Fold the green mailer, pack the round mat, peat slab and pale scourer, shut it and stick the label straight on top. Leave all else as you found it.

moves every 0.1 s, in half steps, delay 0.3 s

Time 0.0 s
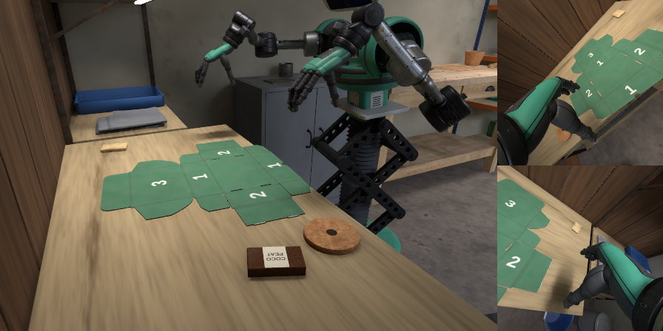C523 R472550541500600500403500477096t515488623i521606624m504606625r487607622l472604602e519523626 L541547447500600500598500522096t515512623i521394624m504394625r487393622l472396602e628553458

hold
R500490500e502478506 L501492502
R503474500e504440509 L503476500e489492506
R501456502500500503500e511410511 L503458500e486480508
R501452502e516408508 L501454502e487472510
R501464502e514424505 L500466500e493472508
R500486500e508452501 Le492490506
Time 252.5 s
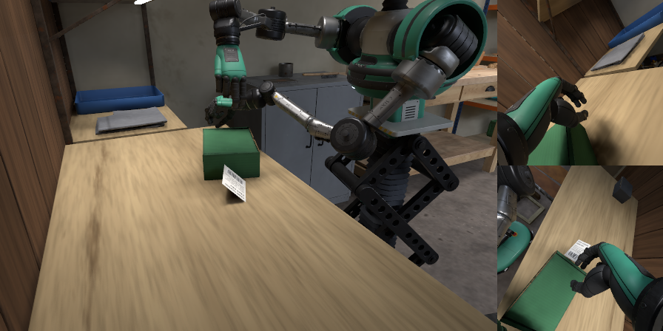C523 R492549465493594534520534408032t515523624i523570625m506570625r490540566l479539560e522502547 L471580522448585511583553482012t515467624i524440626m506440625r490460566l479461560e569569446

R500414530497510500500 L503456498t500511500i500489500m500489500
R498392547494512499500 L512442483500502500500t500516500i500485500m500485500
R501406557493510498500e504468538 L522446463499502498500t500517500i500483500m500483500
R496426576492506499500e505478562 L531462436499502496500t500518500i500483500m500483500
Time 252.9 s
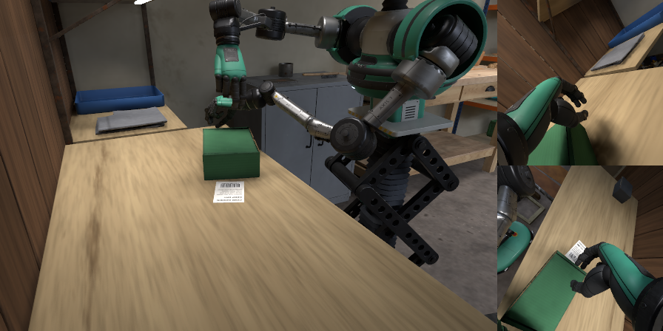C523 R492547466493594534519534408032t515523624i523570625m506570625r490540566l479539560e522501548 L471579522448585511583553482014t515468624i524439626m506439625r490460566l479461560e569569446

R493448593489502499500e504492580 L538480418498504494500t500514500i500487500m500487500
R493466609488500497500 L545496408498504491500
R493480616488500497500 L547500404498504491500t500503500e533498412
R496496616485500497500 L547500401498504491500e536492409
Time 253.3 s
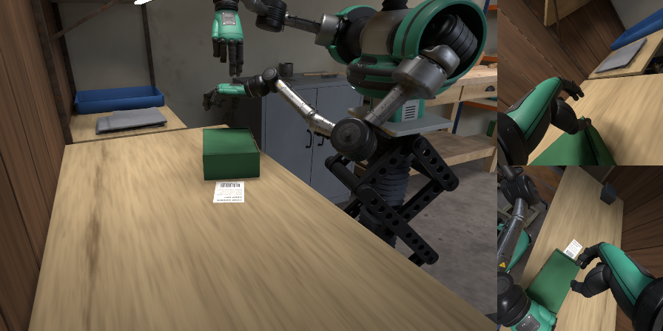C523 R491527477496596529513530405032t515523624i523570625m506570625r490540566l479539560e523494558 L474569516449585511583552481054t515488625i524418626m506418625r490460566l479461560e568568440

R500514616480500497500 L546502399497502492500e542486410
R504534613478502497500 L543504399497500490500
R507546608475502497500 L538502398497500490500
R511558593475508497500 L534506396497498490500
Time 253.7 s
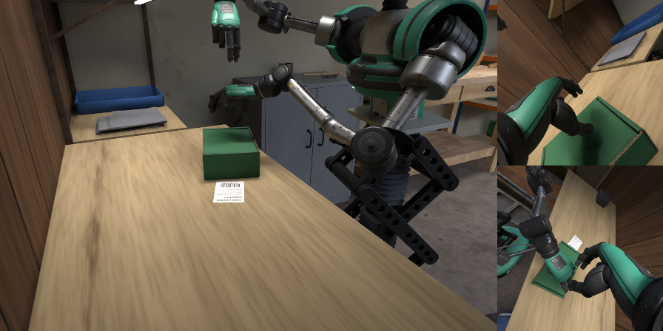C523 R489523498497598520513520403032t515523624i523570625m506570625r490540566l479539560e526497580 L483568497454588512585547479070t515496625i524411626m506411625r490460566l479461560e576568422

R513564573476514498500 L531506396497494490500
R518568549477524500500 L528506395497494490500
R520574530478530501500 L525508395498494491500
R521574521478534501500 L525516398498494491500e551454438
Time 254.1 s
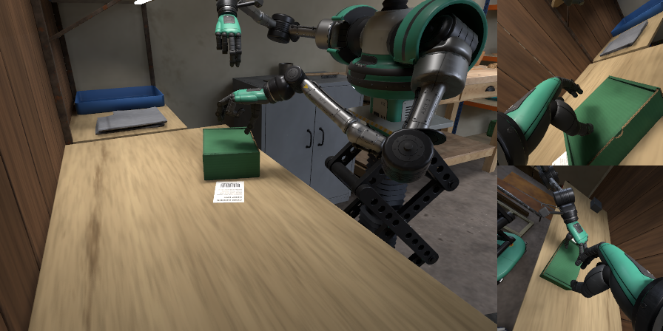C523 R490531519499600503511503401032t515523624i523570625m506570625r490540566l479539560e537507602 L490568476460591510588542478070t515496625i524411626m506411625r490460566l479461560e586565406

R522576519478536501500 L525526401497494490500
R522576519478536501500 L525540405497494490500
R521572517481532502500 L524550409497492490500
R514546512487522503500 L523558412497492490500
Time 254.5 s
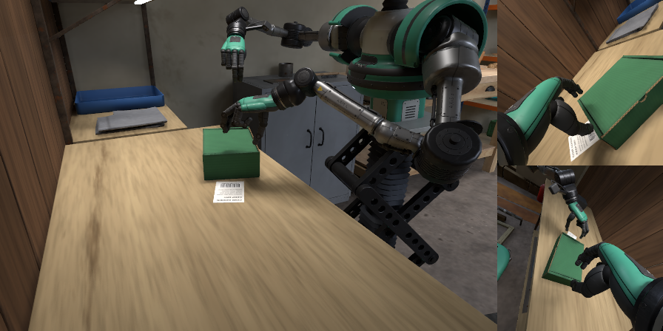C523 R494545525497599488492487401032t515523624i523570625m506570625r490540566l479539560e552514616 L496570456465593507591536481070t515496625i524411626m506411625r490460566l479461560e598557393

R506520505 L521556416498494491500
L516538445500496493500
L507518477
R503500500
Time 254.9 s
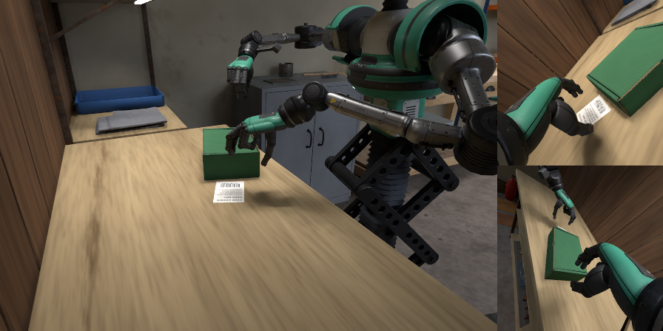C523 R498558528493597476472475407032t515523624i523570625m506570625r490540566l479539560e565515623 L500579437471596504595529485070t515496625i524411626m506411625r490460566l479461560e610548384

hold
hold
hold
hold
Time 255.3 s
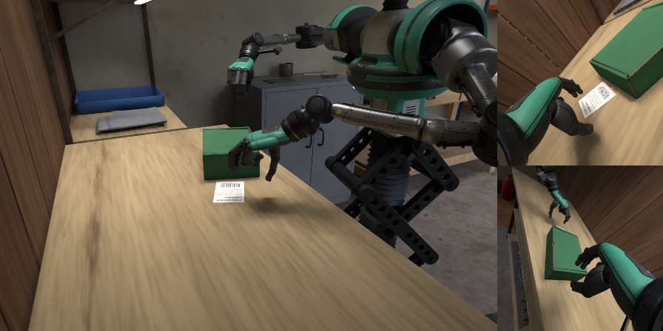C523 R497558528492597476471474408032t515523624i523570625m506570625r490540566l479539560e565515624 L502584430475597504596526487070t515496625i524411626m506411625r490460566l479461560e613544382

L504500502
R504500502
L503500500
hold
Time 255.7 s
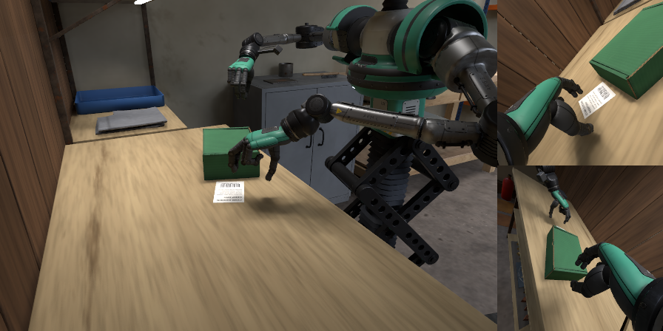C523 R498558528492597476471474408032t515523624i523570625m506570625r490540566l479539560e565515624 L502584430474597504596526487070t515496625i524411626m506411625r490460566l479461560e613544382

hold
Lt508506501i497501501m498491500r500501503l501500503
Lt508511500i498490499r499499505l501499504
Lt507516498m499491500r499499505l499500504
Lt507518495i500491498m500491499r499499505l499500504
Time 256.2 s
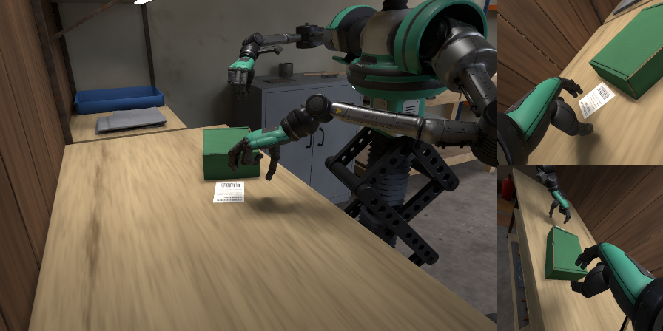C523 R498558528492597476471474408032t515523624i523570625m506570625r490540566l479539560e565515624 L502584430474597504596526487070t515496625i524411626m506411625r490460566l479461560e613545382

Lt507518493i501491498m500490499r499499505l499499504
Lt508516492i501491497m500490498r499499505l499499504
Lt508512493i501491497m500491498r499498505l499499504
Lt505509494i500491497m500491498r500498505l499499504
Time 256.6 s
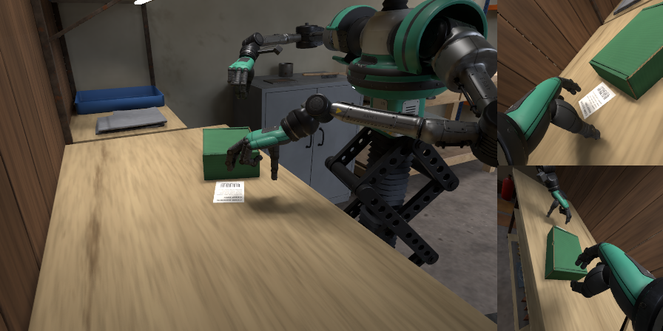C523 R498558528492597476471474408032t515523624i523570625m506570625r490540566l479539560e565515624 L502584430475597504596526487096t525513623i522401625m505399625r489459572l478461565e613545382

Lt505505496i500491496m500491497r500498505l499498504
Lt507503497i501491496m500491497r500498505l500498504
Li501491495m500491496r500497505l500498504
Lt507501498m500491496r500497505l500498504
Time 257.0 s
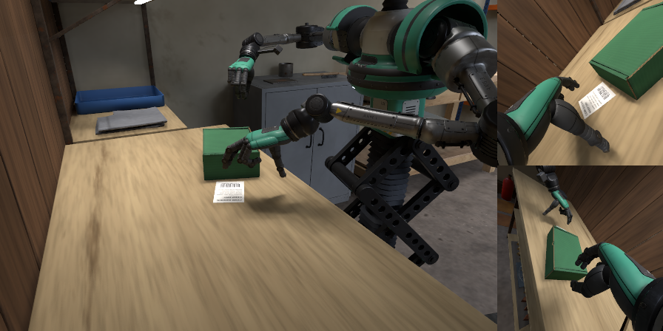C523 R498558528492597476471474408032t515523624i523570625m506570625r490540566l479539560e565515624 L502584430475597504596526487096t535530614i523390621m505387623r488457578l477460570e613545382

Lt508502497i500496498m500492497r500497505l500497504
Lt509498498i500497499m500495498
Lt530470499i501492495m500494497r500496507l500498503
Lt541425486i502488490m500488495r500479524l499492513
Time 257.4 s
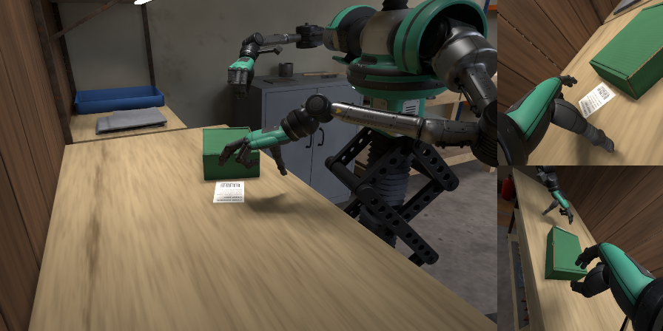C523 R498558528492597476471474408032t515523624i523570625m506570625r490540566l479539560e565515624 L502584430475597504596526487096t542530613i523379616m505375619r488454585l476457575e613545382

Lt520390469i503485487m500481489r497440529l495468524
Lt481399465i502490490m500482488r495419509l488442517
Lr495428484l485435494
Li501496496m500496496l489455482
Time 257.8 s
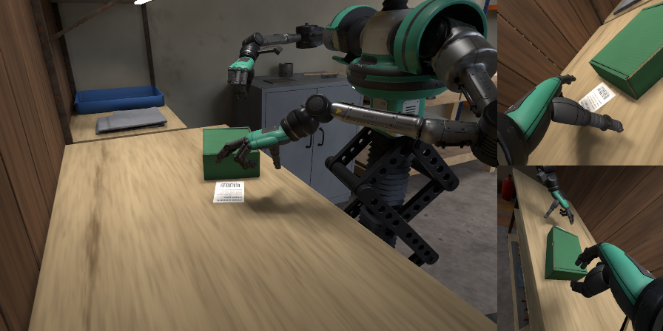C523 R498558528492597476471474408032t515523624i523570625m506570625r490540566l479539560e565515624 L502584430475597504596526487096t566513612i524372612m505368616r488451592l476455579e613545382

Lt489493497i501496495r499487489l496484489
Lt494497499r499496496l499495495
L506514495497504500500i500500499l499498497
L511538489493508500500i500501500
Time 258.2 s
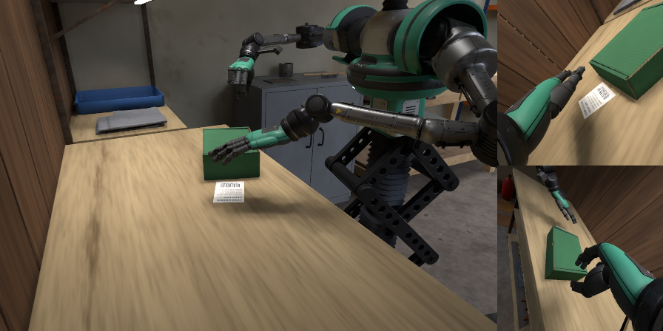C523 R498558528492597476471474408032t515523624i523570625m506570625r490540566l479539560e565515624 L502584430475597504596526487031t561399576i526359600m505347603r483359602l461383591e613545382

L514560482489510499500i500501500
L515568481489512499500i500497496l500499500
L517568479489512499500
L517568479489512499500
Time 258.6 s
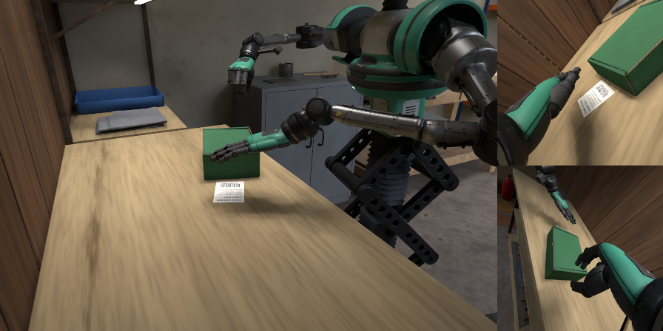C523 R498558528492597476471474408032t515523624i523570625m506570625r490540566l479539560e565515624 L502587429475597502595525484028t555396575i527360601m505347602r482355598l460378585e614544382

L513560485490510497500
L508548491
L503534498l500500499
L503526500
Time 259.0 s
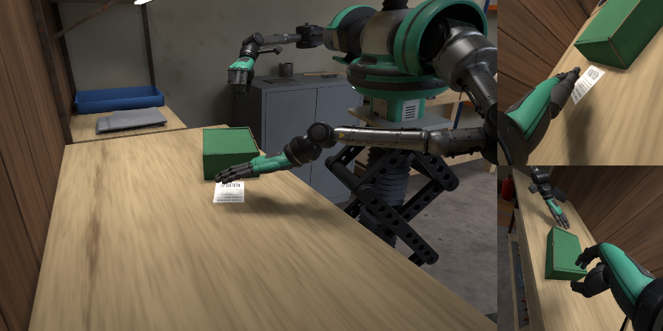C523 R498558528492597476471474408032t515523624i523570625m506570625r490540566l479539560e565515624 L505600425476597497594522474028t555396575i526360601m505347602r482355598l460377585e616545382

L503518500l500500499
L504512502l500500501
L507508500i501497496l500500501
L513506500
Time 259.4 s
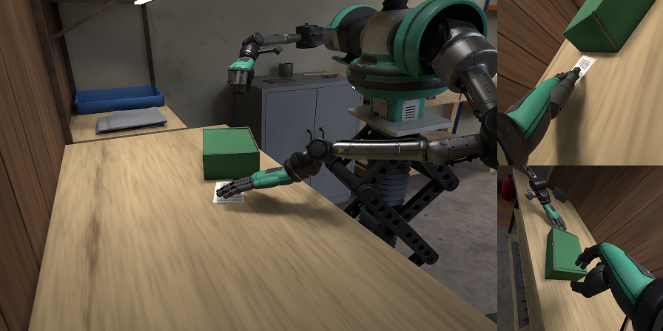C523 R498558528492597476471474408032t515523624i523570625m506570625r490540566l479539560e565515624 L506608424477597495594521471028t555396575i526360601m505347602r482355598l460377585e616547383

L519504498499502498500i502498496
L526504498
L532502498
L534502499500502500500i501499497
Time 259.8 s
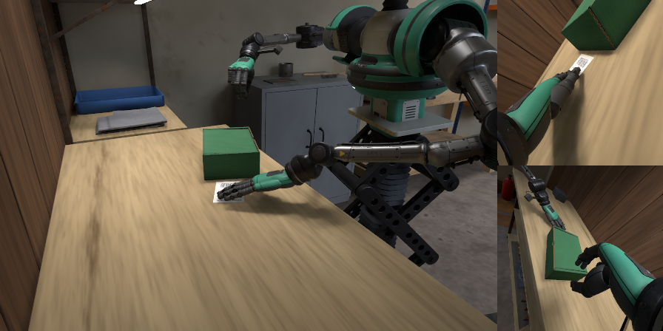C523 R498558528492597476471474408032t515523624i523570625m506570625r490540566l479539560e565515624 L507610424476597495593522471029t555396575i526357598m504347602r482355598l460377585e617548383

L536502498i501499497
L538502496499504498500i501499496
L532502498
hold
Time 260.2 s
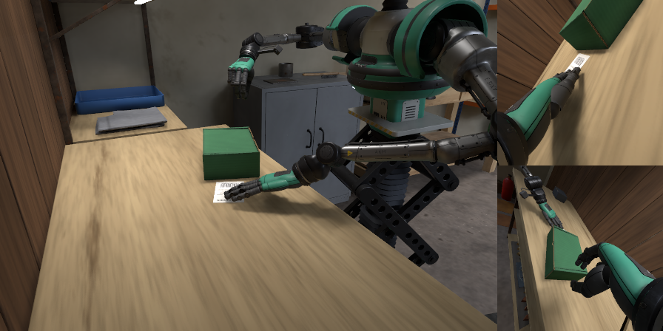C523 R498558528492597476471474408032t515523624i523570625m506570625r490540566l479539560e565515624 L511610424476597495593522470030t555396575i527357597m504346601r482355598l460377586e620544382

Li499501501
Li499499501
Li499500502m500501502
L503500500i500501502
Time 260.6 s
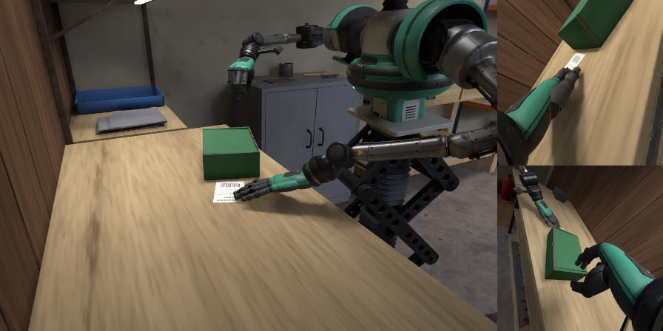C523 R498558528492597476471474408032t515523624i523570625m506570625r490540566l479539560e565515624 L517610423476597495593521468030t555396575i528356594m504346601r482355598l460377586e623540380

L493496500
L481492502500498500500
L461492502500496500500
L448496502500494500500m500499498
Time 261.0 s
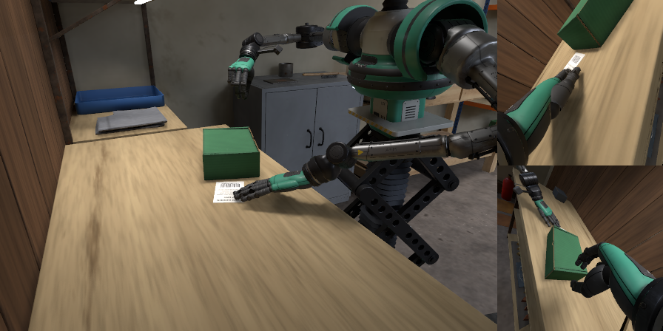C523 R498558528492597476471474408032t515523624i523570625m506570625r490540566l479539560e565515624 L516610423476597495593521468031t555396575i527356596m504346601r482355598l460377586e623540380

L458502504m500498497
L478508501m500499498
L496512501m500501501
L502512499
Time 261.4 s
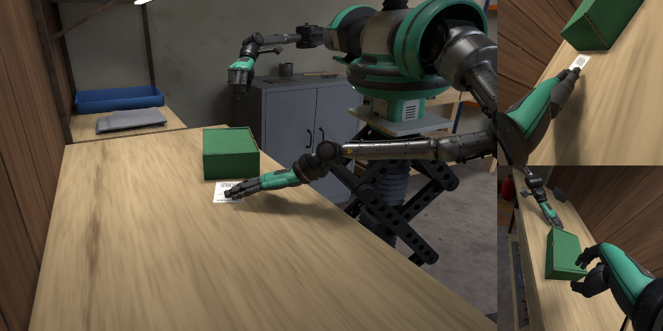C523 R498558528492597476471474408032t515523624i523570625m506570625r490540566l479539560e565515624 L511609423477597495593521470030t555396575i527357597m504347603r482355598l460377586e618545382

hold
R503500500
hold
hold
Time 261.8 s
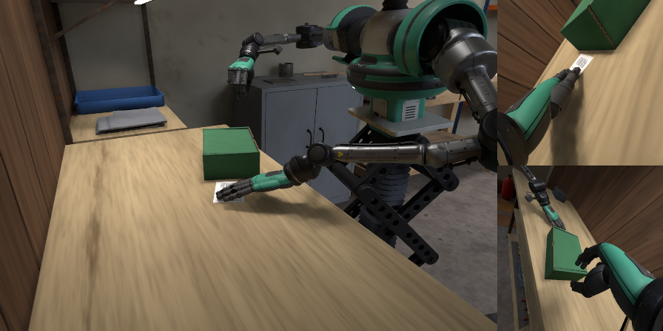C523 R498558528492597476471474408032t515523624i523570625m506570625r490540566l479539560e565515624 L506610424476597495593521471031t555396575i527356596m504346601r482355598l460377586e616548384

L507504500i500502502m501502503
L513504500m501503503
L520504500i500502503
L526506498499502498500m501503503
L530506497m501503504
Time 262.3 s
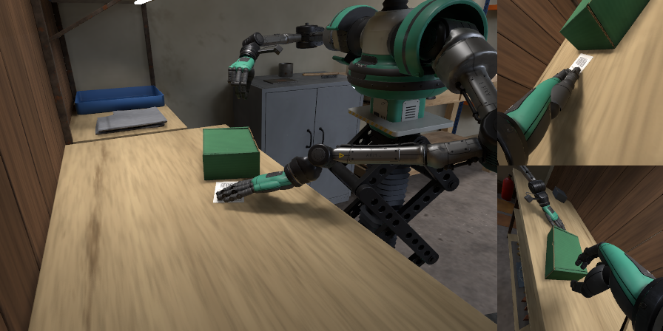C523 R498558528492597476471474408032t515523624i523570625m506570625r490540566l479539560e565515624 L506611424476597495593522471031t555396575i527356595m504345600r482355598l460377586e617549384

L532504498
L532504498500502497500i501503503
L529504498i501503503
hold
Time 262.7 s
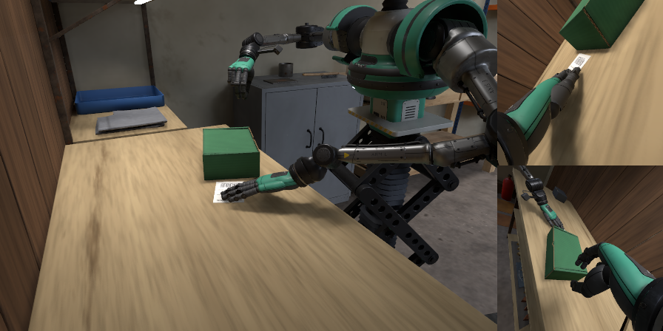C523 R498558528492597476471474408032t515523624i523570625m506570625r490540566l479539560e565515624 L509611424475597495593522470031t555396575i526355596m504345600r482355598l460377586e619546383

L512506499
hold
hold
L507492500
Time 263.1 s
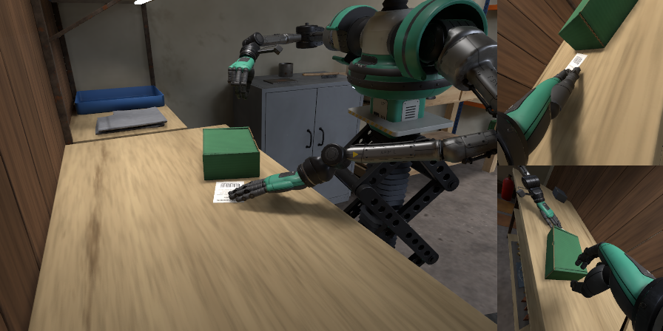C523 R498558528492597476471474408032t515523624i523570625m506570625r490540566l479539560e565515624 L513610424475597496593522469030t555396575i527356596m504346601r482355598l460377586e622543381

L503478500499498496500i501503503
L476462508500490487500m500503503
L446454519501482479500i500499499m500500499
L428448528504478472500i499498498m499498498
L426448529505478471500i499498498e383554544
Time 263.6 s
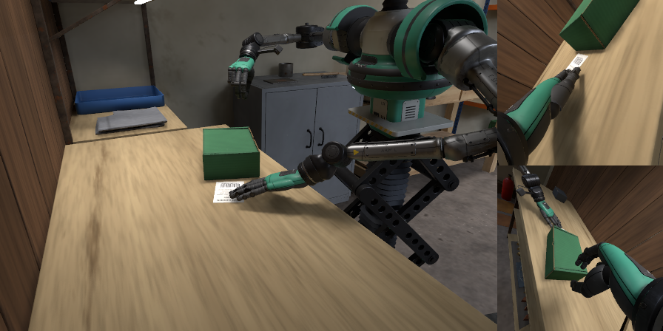C523 R498558528492597476471474408032t515523624i523570625m506570625r490540566l479539560e565515624 L514609423476597496593521470028t555396575i527358598m505348604r482355598l460377586e622542381

L425448527504478472500m500499499e375538550
L425448524504476472500
L427448526504476472500
L433452524502478473500
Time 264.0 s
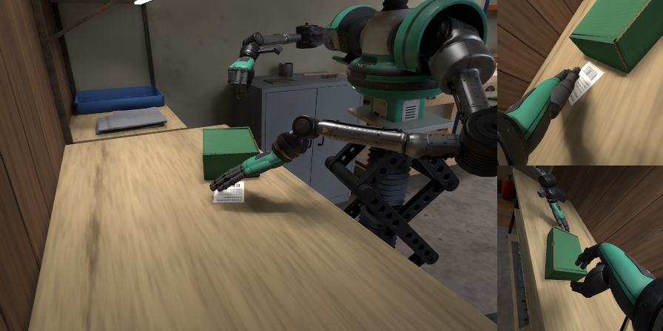C523 R498558528492597476471474408032t515523624i523570625m506570625r490540566l479539560e565515624 L503601427491600496598508481029t555396575i527357598m504347603r482355598l460377586e606551386

L458468517501486484500
L485486507501494494500
L503500500500498500500
hold
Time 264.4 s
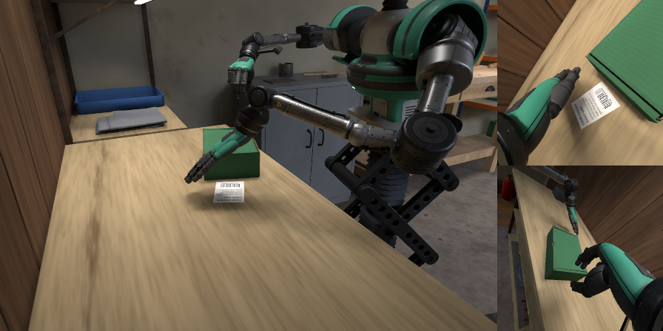C523 R498558528492597476471474408032t515523624i523570625m506570625r490540566l479539560e566515624 L487589433514599500599486499030t555396575i527357597m505347602r482355598l460377586e582553397

hold
Lt504502501i500501502m500501501
Lt519519511i496509510m499519514r501507507l500501500
Lt522547530i492523520m499571521r503550523l502522515
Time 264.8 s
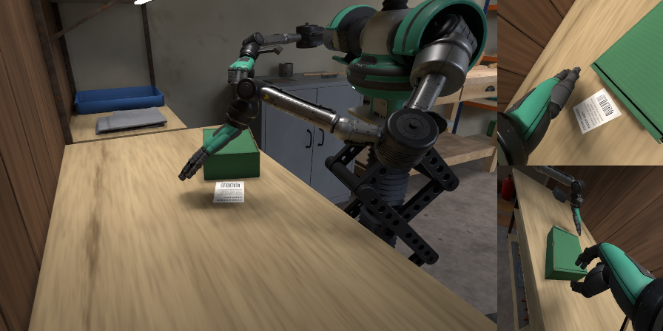C523 R498558528492597476471474408032t515523624i523570625m506570625r490540566l479539560e566515624 L485588434517598501598483502030t555396575i527357597m505347602r482355598l460377586e578553399

Lt499575543i490532522m501601488r506592503l511562513
Lt456589539i493523514m502581459r507590463l517578483
Lt445570521i496516508m503536457r505551451l514555458
Lt458536505l510520465
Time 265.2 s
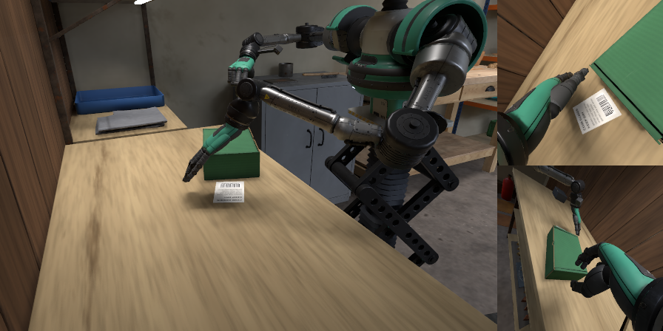C523 R498558528492597476471474408032t515523624i523570625m506570625r490540566l479539560e565515624 L485588434517599500598483502029t573415586i522367608m504375620r483371611l461383592e578553399

Lt483518497m500502493r500502491l505502486
Lt490508497m500501495r500500494l502500495
L502504499t494496499i500504501r500499495l501499496
L499512498t496487500i500509501m500500498
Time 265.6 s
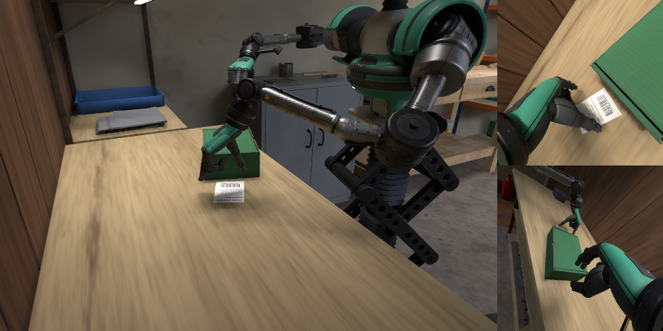C523 R498558528492597476471474408032t515523624i523570625m506570625r490540566l479539560e565515624 L485588434517599500598483502065t525504626i515394623m506456579r490460573l478461565e578553399

L496518498t499486499i500512501
L494520499t500488493
L494518499t500487485i500503498
L496520501t500490485i500506490
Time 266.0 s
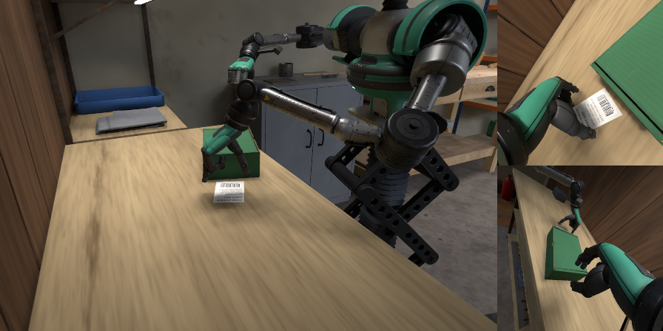C523 R498558528492597476471474408032t515523624i523570625m506570625r490540566l479539560e566515624 L485589434517599500598483502059t516503624i515403626m506457574r490460567l479461560e578553400

L496520501t500496491i500510484
L496520501t500497496i501510484
L496522498i500500501
L500524500t500492498i500502504m500500498r500500498l500500498
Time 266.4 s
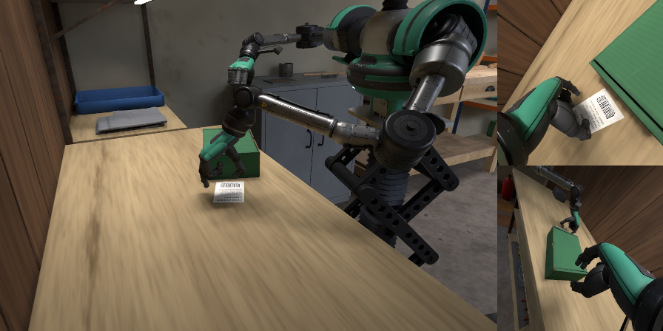C523 R498558528492597476471474408032t515523624i523570625m506570625r490540566l479539560e566515624 L483593434517598500598483502036t516486611i515413624m506457574r490460566l479461560e578554401

L503522500t500500499i500501498m500499500r500500499l500501500
L503518500t500497499i501506493m500500499r500500499l500500499
L503512500t501494499i502509494m500500497r500500497l500500498
Lt500502500i500499497m500500501r500500501l500500501
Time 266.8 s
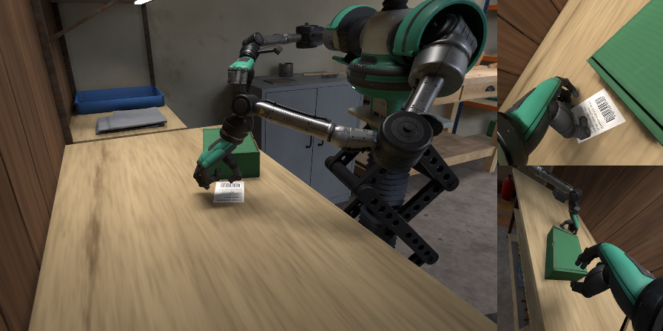C523 R498558528492597476471474408032t515523624i523570625m506570625r490540566l479539560e566515624 L482597434517598500598483502029t516482607i515420616m506457574r490460566l479461559e578555402

Li500497499
Lr500500502
L502500499
hold
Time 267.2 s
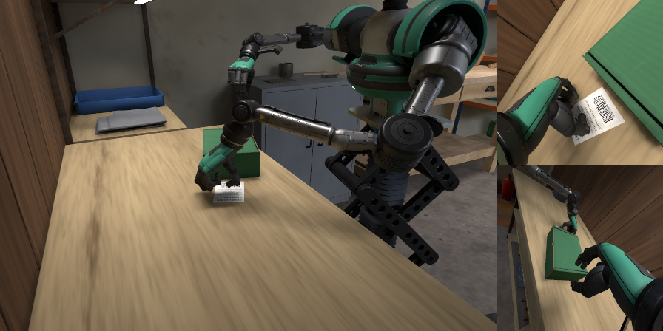C523 R498558528492597476471474408032t515523624i523570625m506570625r490540566l479539560e566515624 L482600434517598500598483502021t516478606i517428608m506456572r490460564l478461558e578556402

L503506500
L506510501
L506514501
L504510499
hold
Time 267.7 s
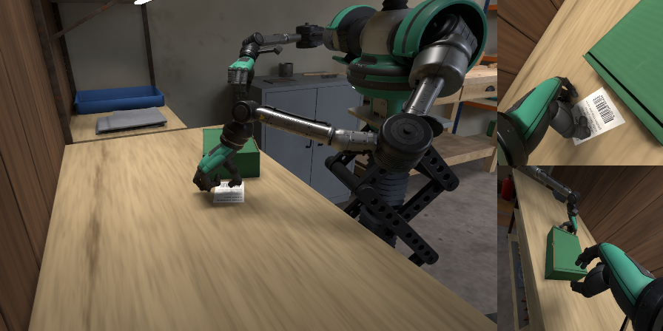C523 R498558528492597476471474408032t515523624i523570625m506570625r490540566l479539560e566515624 L482600434517599500599483502028t516483606i516424608m506456575r490460566l478461560e578556402

L506506501
hold
hold
L510506500
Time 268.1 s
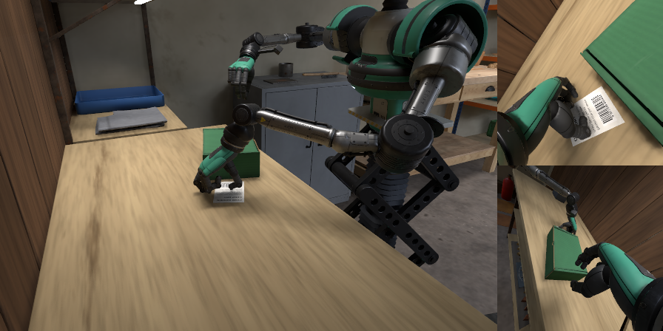C523 R498558528492597476471474408032t515523624i523570625m506570625r490540566l479539560e566515624 L482601434517599500599483502028t516483606i516424607m506456575r490460566l478461560e579556402

L516504501
L520504500
L519504498i499500501
L517504499
L516506501
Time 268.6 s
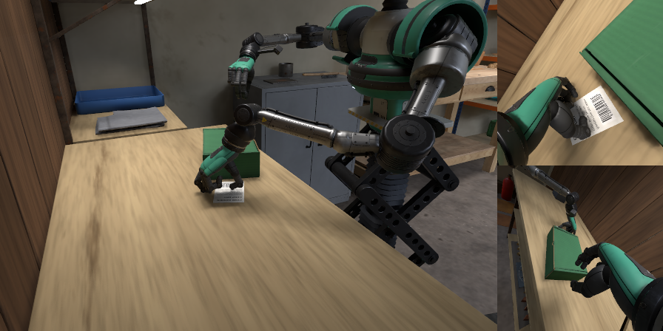C523 R498558528492597476471474408032t515523624i523570625m506570625r490540566l479539560e565515624 L483601434516599500599484501028t516483606i516423607m506456575r490460566l478461560e580557402

L517506499
L517508499
L519508498i500504500
L519508498i500506500
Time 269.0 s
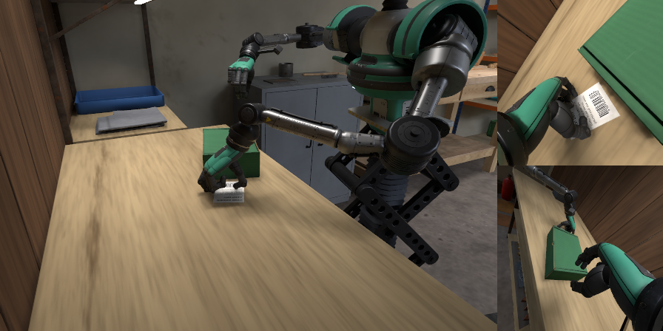C523 R498558528492597476471474408032t515523624i523570625m506570625r490540566l479539560e566515624 L485601434516599500599484502029t516483606i516421608m506456575r490460566l478461560e581557401

Li501508500
L514510499i501510499
Li501512499
Li501513498
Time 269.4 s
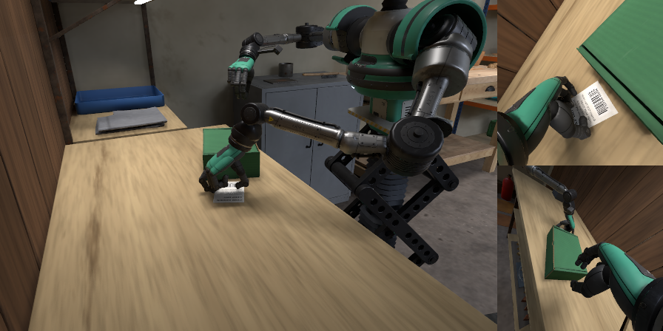C523 R498558528492597476471474408032t515523624i523570625m506570625r490540566l479539560e566515624 L486601434516599500599484501031t516483606i515417608m506456575r490460566l478461560e583557400

Li502514498
Li502515498
R504500499500500500500 L516508501i502516497
L517506499i502517497
L518504501
L513498500i501506499
Li499494501
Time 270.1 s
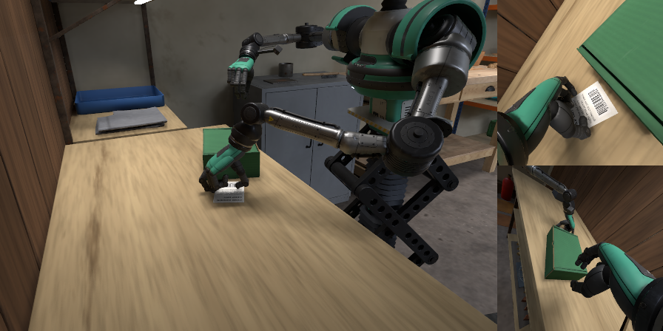C523 R497558528492597476471474408032t515523624i523570625m506570625r490540566l479539560e566515624 L486601434516599500599484501031t516483606i515418608m506456575r490460566l478461560e583557400

L502498499i499491502
L500498500
L502498499i499496501
hold
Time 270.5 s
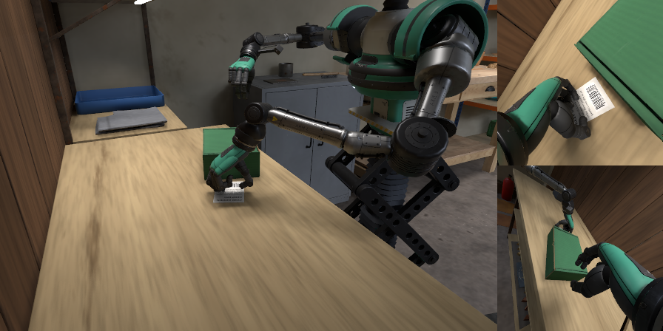C523 R498558528492597476471474408032t515523624i523570625m506570625r490540566l479539560e565515624 L489601434517599500599483502025t516483606i517429607m506456575r490460566l478461560e584557399

hold
hold
hold
R494508509497490500500 L503486500
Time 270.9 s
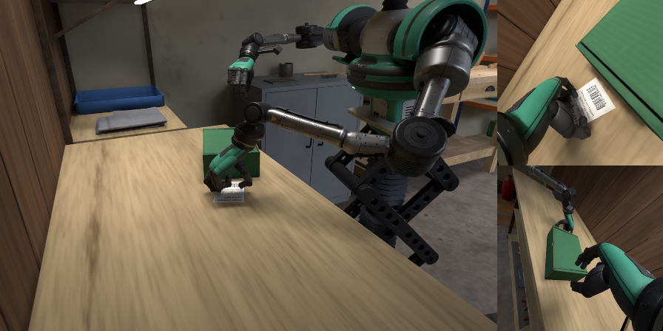C523 R498558528492597476471474408032t515523624i523570625m506570625r490540566l479539560e565515624 L488601434517599500598483502028t516483606i516424608m506456575r490460566l478461560e583557399

R487516515496482501500 L504470499498502501500
R480522520496476501500 L506454491500512507500
R479522519496476501500 L508446481501526514500
R479522519496476501500e463512481 L509444476503534518500
R481520517496476501500 L510448480505536519500
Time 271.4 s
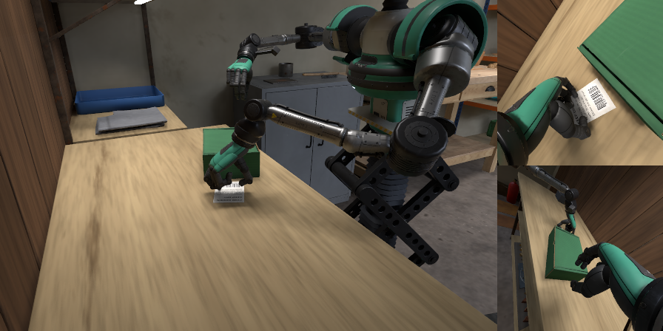C523 R496560529494596474477473407032t515523624i523570625m506570625r490540566l479539560e564515623 L489598434517599500599483501028t516483606i516424608m506456575r490460566l478461560e583556399

R480520520496476501500 L507460492506534518500
R482524519496476501500 L504472505509534518500
R479528516494478502500 L501486514511534517500
R480530510493480500500 L500492520513534517500
